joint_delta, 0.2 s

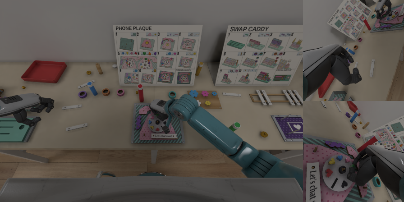R joints 23 18 -47 103 20 -64 8, 417 -28 805, 1 0 -100, 74 68 1, 3, tips 18 33 106, 18 58 108, 7 45 63. L joints 47 102 -71 127 81 -25 -2, 345 384 947, 0 1 -100, -86 50 0, 12, tips 17 -27 106, 18 -66 108, 6 -43 74. Torso joints 346. Base. Head 0 57. Camera 125 0 1388, 54 0 -84, 0 -100 0

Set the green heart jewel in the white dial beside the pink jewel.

R499500499495499505499497t501504498i501493496m500500501 Lt500500500i500500500m500500500
